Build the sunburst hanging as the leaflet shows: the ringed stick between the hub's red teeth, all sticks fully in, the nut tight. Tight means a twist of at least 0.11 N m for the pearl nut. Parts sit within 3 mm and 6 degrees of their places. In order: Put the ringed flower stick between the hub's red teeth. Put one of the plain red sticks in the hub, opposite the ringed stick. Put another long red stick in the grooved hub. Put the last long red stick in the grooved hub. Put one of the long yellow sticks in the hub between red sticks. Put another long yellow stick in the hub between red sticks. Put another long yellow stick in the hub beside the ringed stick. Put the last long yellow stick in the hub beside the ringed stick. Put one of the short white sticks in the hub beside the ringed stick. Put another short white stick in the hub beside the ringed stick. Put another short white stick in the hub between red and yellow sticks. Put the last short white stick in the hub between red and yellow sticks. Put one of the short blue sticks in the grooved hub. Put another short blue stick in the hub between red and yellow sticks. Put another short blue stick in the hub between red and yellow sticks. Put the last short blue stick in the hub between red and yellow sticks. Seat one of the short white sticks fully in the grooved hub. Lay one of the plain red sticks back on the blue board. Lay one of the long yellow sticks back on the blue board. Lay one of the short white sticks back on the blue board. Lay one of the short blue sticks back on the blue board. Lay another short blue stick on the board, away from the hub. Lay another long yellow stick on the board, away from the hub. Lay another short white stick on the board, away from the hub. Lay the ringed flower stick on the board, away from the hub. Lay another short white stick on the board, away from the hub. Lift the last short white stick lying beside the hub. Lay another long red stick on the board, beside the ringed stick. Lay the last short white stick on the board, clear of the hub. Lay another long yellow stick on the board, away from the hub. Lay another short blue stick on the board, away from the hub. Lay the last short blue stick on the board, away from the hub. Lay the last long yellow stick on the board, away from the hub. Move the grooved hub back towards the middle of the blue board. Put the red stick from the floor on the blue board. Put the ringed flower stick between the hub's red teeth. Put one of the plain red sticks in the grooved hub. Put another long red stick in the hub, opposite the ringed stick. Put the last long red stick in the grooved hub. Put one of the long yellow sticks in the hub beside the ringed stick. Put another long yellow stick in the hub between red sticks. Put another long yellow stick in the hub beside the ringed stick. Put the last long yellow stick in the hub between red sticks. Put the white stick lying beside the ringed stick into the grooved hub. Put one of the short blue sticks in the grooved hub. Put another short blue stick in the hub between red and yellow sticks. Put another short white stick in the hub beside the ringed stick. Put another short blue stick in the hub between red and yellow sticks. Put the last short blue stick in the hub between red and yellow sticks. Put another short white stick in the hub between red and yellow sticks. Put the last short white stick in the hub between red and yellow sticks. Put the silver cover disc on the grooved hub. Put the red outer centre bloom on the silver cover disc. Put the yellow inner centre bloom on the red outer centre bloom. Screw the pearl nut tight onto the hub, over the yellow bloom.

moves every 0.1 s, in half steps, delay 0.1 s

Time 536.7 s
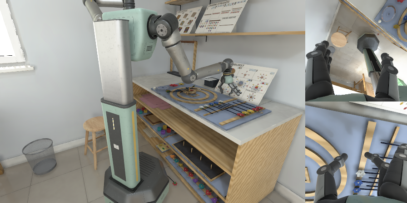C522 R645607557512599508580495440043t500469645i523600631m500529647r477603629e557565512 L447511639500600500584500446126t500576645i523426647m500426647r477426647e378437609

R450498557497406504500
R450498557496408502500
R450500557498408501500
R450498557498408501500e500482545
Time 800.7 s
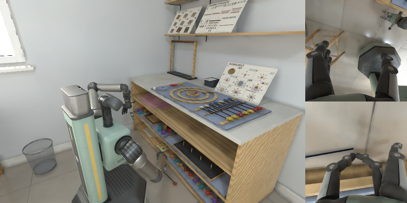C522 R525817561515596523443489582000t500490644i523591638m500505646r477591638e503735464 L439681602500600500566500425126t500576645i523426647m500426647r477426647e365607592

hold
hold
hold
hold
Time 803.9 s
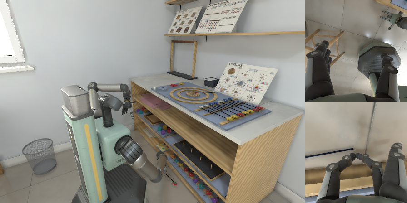C522 R525817561515596523443489582000t500490644i523591638m500505646r477591638e503735464 L439681602500600500566500425126t500576645i523426647m500426647r477426647e365607592

R503512500
R501514499
R501512499
R500508500
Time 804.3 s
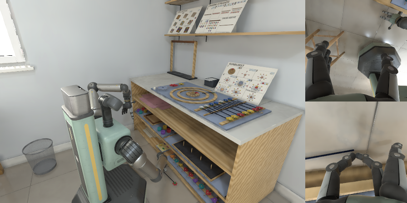C522 R525820561515596523443489582000t500490644i523591638m500505646r477591638e503734465 L439681602500600500566500425126t500576645i523426647m500426647r477426647e365607592

hold
hold
R500498500
hold
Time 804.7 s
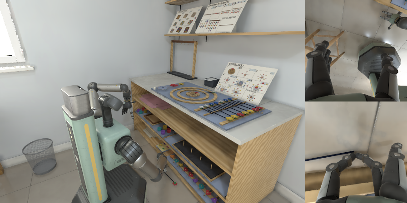C522 R525821561515596523443489582000t500490644i523591638m500505646r477591638e503734466 L439681602500600500566500425126t500576645i523426647m500426647r477426647e365607592

hold
hold
hold
R500500500
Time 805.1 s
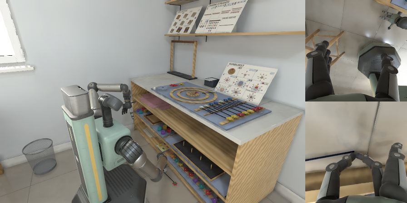C522 R525821561515596523443489582000t500490644i523591638m500505646r477591638e503734466 L439681602500600500566500425126t500576645i523426647m500426647r477426647e365607592

R501502501
hold
R499498499t500502499m500495498
Rt500504498i500503498m500491496r500497502
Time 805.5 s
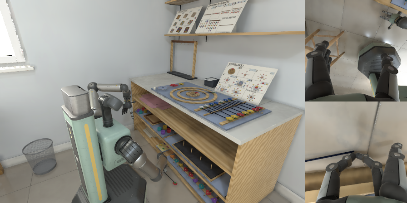C522 R526821561515596523443489582000t500491644i523591638m500505646r477591638e503734466 L439681602500600500566500425126t500576645i523426647m500426647r477426647e365607593

Ri500501499r500493504
Ri500499500m500492496
Ri500498501r500493504
Ri500495503r500494503
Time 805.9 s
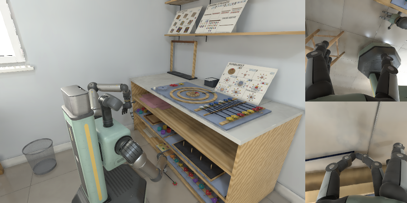C522 R525821561515596523443489582000t500491644i523590639m500504646r477584642e503734466 L439681602500600500566500425126t500576645i523426647m500426647r477426647e365607593

Rt500500499i500494503m500498499r500497502
Ri500497502r500502499
Ri500500499r500506497
Ri500503498m500498499r500507496
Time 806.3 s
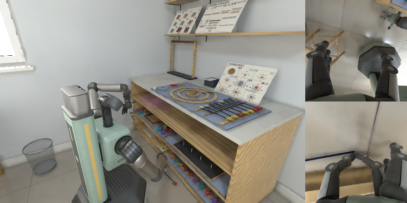C522 R526821561515596523443489582000t500490644i523586641m500505646r477584642e503734466 L439681602500600500566500425126t500576645i523426647m500426647r477426647e365607592

Ri500503498r500506497
Ri500503498r500504498
Rt500496501i500515489m500503501r500515489
Rt500499501r500513490
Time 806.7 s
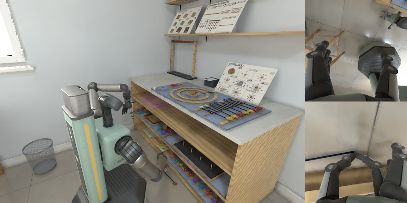C522 R526821561515596523443489582000t500489643i523589639m500505646r477590639e503734466 L439681602500600500566500425126t500576645i523426647m500426647r477426647e365607592

Rt500499501m500502501
hold
Rt500501500m500499500
Rt500502500
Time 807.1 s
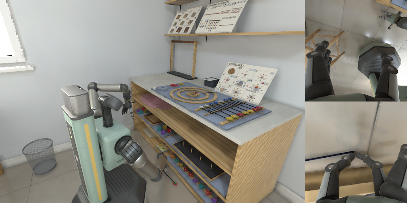C522 R526821561515596523443489582000t500489644i523603629m500506647r477602630e503734466 L439681602500600500566500425126t500576645i523426647m500426647r477426647e365607592

Rm500501500
R500500500t500502501m500501500
R501500499t500502501
R501502499t500503501
Rt500499500m500498499
R500498500t500502499i500498502m500492497r500499501
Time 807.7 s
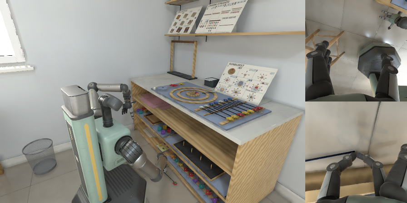C522 R526821561516596523443489582000t500492645i523603629m500508647r477602630e503734466 L439681601500600500566500425126t500576645i523426647m500426647r477426647e365607593

Rt500505497i500494505m500488495r500495504
Rt500505498r500493506
Ri500494505r500493505
Ri500494505r500494505
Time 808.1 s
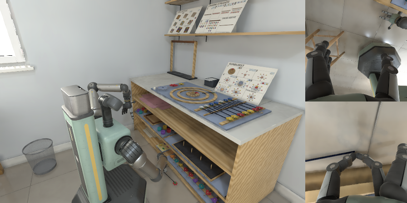C522 R526821561515596523443489582000t500492644i523597634m500505646r477597634e503734466 L439681602500600500566500425126t500576645i523426647m500426647r477426647e365607593

Ri500494505m500492496r500494505
Rt500501499i500493505m500497498r500493504
Ri500497502m500497499r500498501
Ri500502499
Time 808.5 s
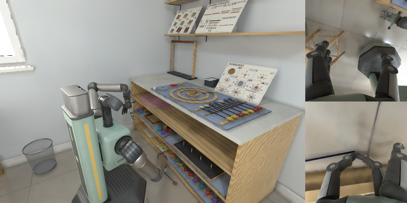C522 R526821561515596523443489582000t500491644i523590639m500506646r477589640e503734466 L439681602500600500566500425126t500576645i523426647m500426647r477426647e365607592

Rt500501499i500502498r500499500
Ri500502498r500499500
Ri500502498
Ri500505496r500501499
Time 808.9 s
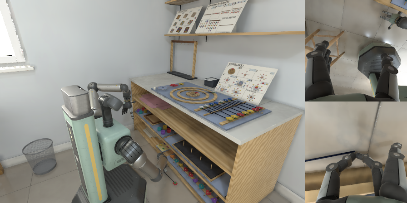C522 R526821561515596523443489582000t500491644i523589640m500505646r477589639e503734466 L439681602500600500566500425126t500576645i523426647m500426647r477426647e365607592

Rr500502499
hold
R499500499i500506496
hold
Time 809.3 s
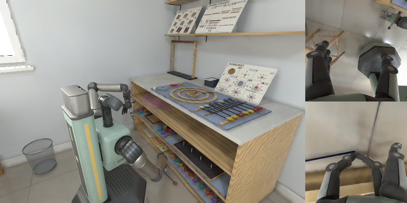C522 R526821561515596523443489582000t500491644i523591639m500505646r477591638e503734466 L439681602500600500566500425126t500576645i523426647m500426647r477426647e365607592

R499502499
hold
Rt500503499m500495497
Rt500502500m500497499
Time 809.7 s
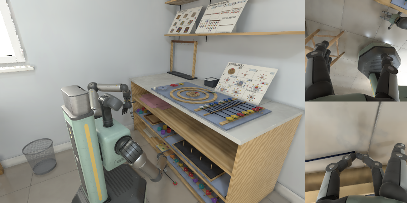C522 R526821561516596523443489582000t500491644i523594636m500505646r477591638e503734465 L439681602500600500566500425126t500576645i523426647m500426647r477426647e365607593

hold
Rt500501500m500497499
Rt500503499m500494497
Rt500504498i500499501m500492496r500496503
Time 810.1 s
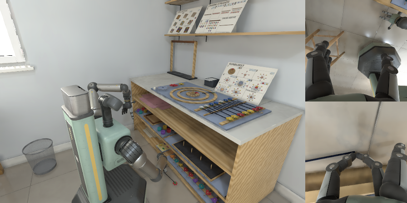C522 R526821561516596523443489582000t500491644i523594636m500506646r477591638e503734465 L439681602500600500566500425126t500576645i523426647m500426647r477426647e365607593

R499502499i500497502m500492496r500493504
R497500497t500501500m500497499
R497500497i500500499r500498501
R497500497i500501499m500498499r500503498
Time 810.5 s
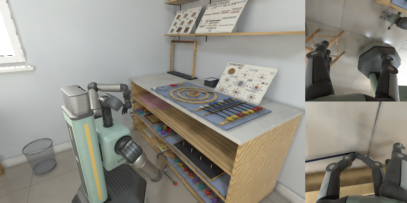C522 R525821560515596523443489582000t500491644i523591638m500506646r477585642e503734465 L439681602500600500566500425126t500576645i523426647m500426647r477426647e365607593

Ri500499500r500505498
R497500497i500498501r500504498
Rt500500499
Rt500502499i500500501m500495498r500502498
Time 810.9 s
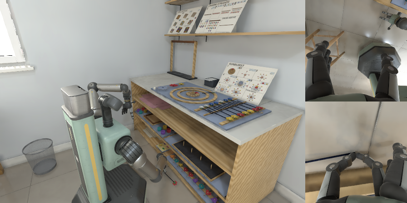C522 R525821560515596523443489582000t500491644i523590638m500506646r477589639e503735464 L439681602500600500566500425126t500576645i523426647m500426647r477426647e365607593

Rt500500499m500497498r500501499
Rm500497499
Ri500503498
Rt500501500i500504497m500497499
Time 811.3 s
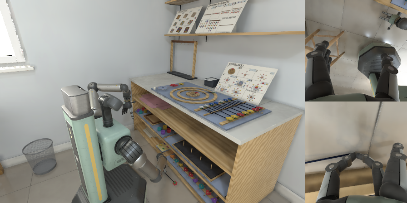C522 R525821560515596523443489582000t500491643i523592638m500506646r477590638e503735465 L439681602500600500566500425126t500576645i523426647m500426647r477426647e365607593

hold
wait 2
Ri500501499
hold
hold
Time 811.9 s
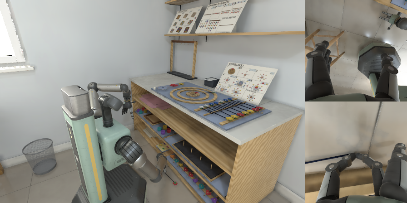C522 R525821560515596523443489582000t500491644i523594636m500505646r477590638e503735465 L439681602500600500566500425126t500576645i523426647m500426647r477426647e365607592

Rm500497499
R500500500t500502500
hold
R500502500m500496498
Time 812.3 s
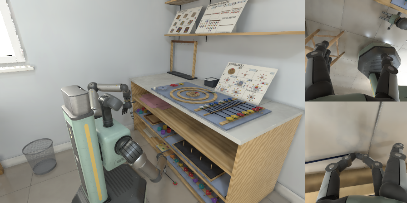C522 R525821560515596523443489582000t500491644i523593637m500506646r477590638e503735465 L439681602500600500566500425126t500576645i523426647m500426647r477426647e365607593

Rt500505498i500502498m500491496r500498501
R499502499i500499500r500494504
Ri500499501m500492496r500493504
R497500497t500501500m500497499r500493504
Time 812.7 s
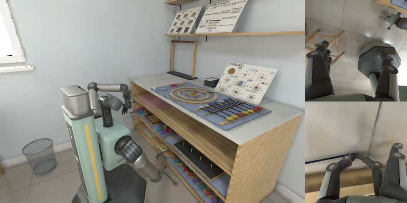C522 R525821560516596523443489582000t500492644i523590640m500505646r477588640e503735465 L439681602500600500566500425126t500576645i523426647m500426647r477426647e365607593

Ri500504497r500499501
R497502497i500505497m500498499r500503498
Ri500504497r500505497
R497502497i500504497m500497498r500505497
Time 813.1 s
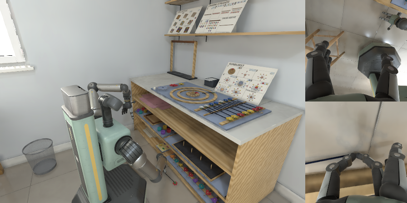C522 R524822560516596523443489582000t500492644i523592638m500506646r477585642e502735464 L439681602500600500566500425126t500576645i523426647m500426647r477426647e365607593

R497502497t500503498i500502499m500492496r500502499
R497500497i500497502r500496502
R497500497m500493497r500494503
R499500499t500499500i500498501m500498499r500496502
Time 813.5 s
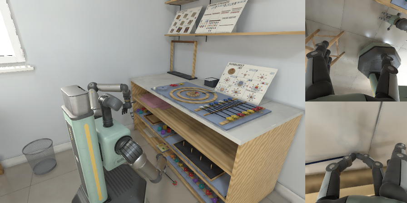C522 R524822559515596523443490582000t500492643i523592638m500505646r477587641e502735463 L439681602500600500566500425126t500576645i523426647m500426647r477426647e365607593

R499500499i500504497r500501499
R497500497r500504498
Ri500507495r500505497
Rt500501500r500504498
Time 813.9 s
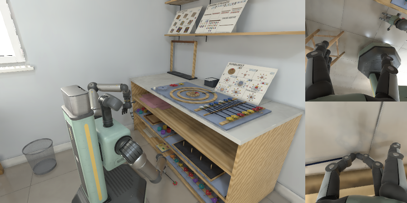C522 R523822559515596523443490582000t500490644i523590639m500506646r477587641e502735463 L439681602500600500566500425126t500576645i523426647m500426647r477426647e365607593

Ri500505496r500503498
Rm500497499
hold
hold
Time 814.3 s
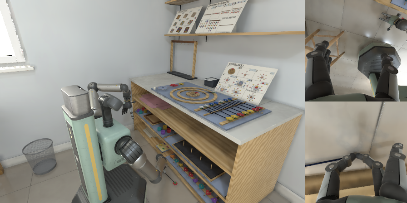C522 R523822559515596523443489582000t500490644i523592638m500506646r477590638e502735463 L439681602500600500566500425126t500576645i523426647m500426647r477426647e365607593

hold
Rt500502500
Rm500497499
hold
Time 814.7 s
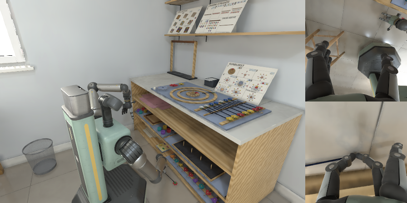C522 R523822559515596523443489582000t500491644i523592638m500506646r477590638e502735463 L439681602500600500566500425126t500576645i523426647m500426647r477426647e365607592

hold
hold
hold
hold
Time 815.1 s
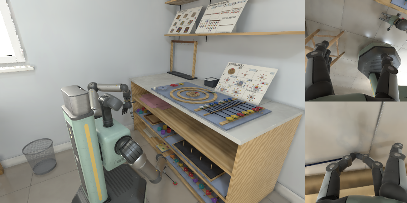C522 R523822559515596523443489582000t500491644i523592638m500506646r477590638e502735463 L439681602500600500566500425126t500576645i523426647m500426647r477426647e365607592

hold
Rt500502499
hold
hold
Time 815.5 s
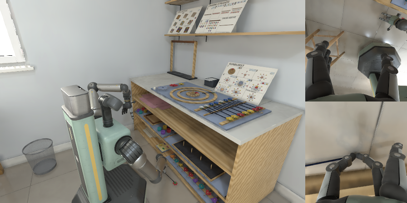C522 R523822559515596523443489582000t500491644i523592638m500506646r477590638e502735463 L439681602500600500566500425126t500576645i523426647m500426647r477426647e365607592

Rm500496499
R500496500
R500494500
R501490501
R503488506m500496498
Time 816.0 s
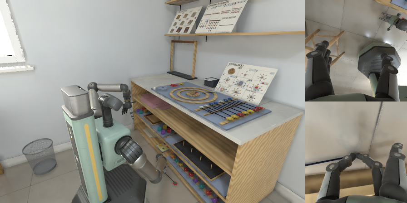C522 R523821559515596523443489582000t500491644i523592638m500506646r477590638e502735463 L439681602500600500566500425126t500576645i523426647m500426647r477426647e365607593

R505488509
R508492512
R508498512
R507500510
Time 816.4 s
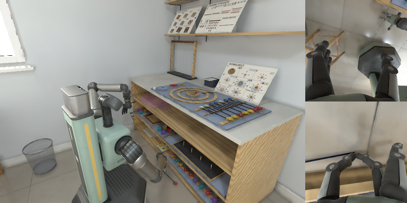C522 R525820561515596523443489582000t500491644i523592638m500505646r477590638e503734465 L439681602500600500566500425126t500576645i523426647m500426647r477426647e365607592

hold
hold
R500498500
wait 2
R500500497
R500500494
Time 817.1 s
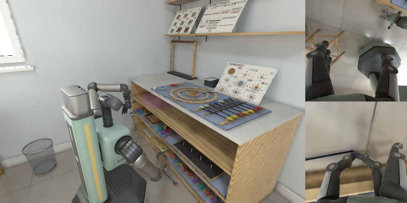C522 R525820561515596523443489582000t500491644i523592638m500505646r477590638e503734466 L439681602500600500566500425126t500576645i523426647m500426647r477426647e365607592

R500502494
R500502497
R501504499
R500502500
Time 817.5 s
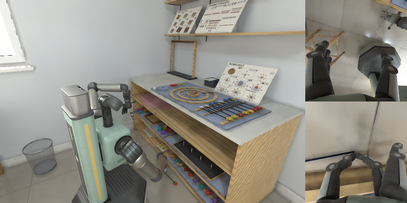C522 R526821561515596523443489582000t500491644i523592638m500505646r477590638e503734466 L439681602500600500566500425126t500576645i523426647m500426647r477426647e365607592

R500502500
hold
R499502499m500497499
hold
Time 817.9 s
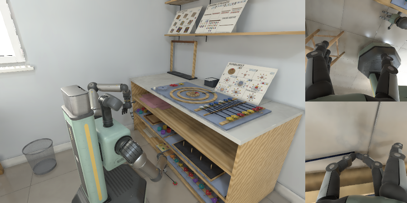C522 R525821561515596523443489582000t500491644i523592638m500505646r477590638e503734466 L439681602500600500566500425126t500576645i523426647m500426647r477426647e365607593

Rt500502499m500495498r500501500
Rt500501499i500502498m500496498r500497502
Rt500501500i500503498m500497499r500498501
Ri500504497r500499501
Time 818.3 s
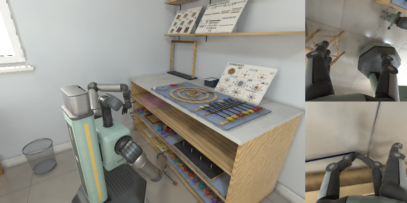C522 R525821561516596523443489582000t500491644i523591639m500505646r477589639e503734466 L439681602500600500566500425126t500576645i523426647m500426647r477426647e365607593

Rm500497499r500501499
Rt500502499m500495497r500502499
Rt500504498i500501499m500492496r500497501
Rt500502499i500498501m500495497r500494504
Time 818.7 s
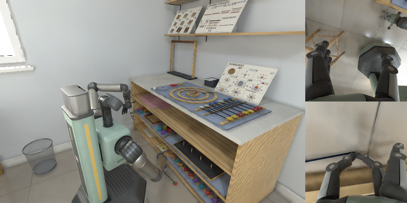C522 R525821561516596523443489582000t500491644i523593637m500505646r477590639e503734466 L439681602500600500566500425126t500576645i523426647m500426647r477426647e365607593

R499500499t500501500i500501500m500498499r500496502
R497500497t500501500i500503498r500501500
R497500497t500500499i500506496r500503498
R497500497t500500499r500504498
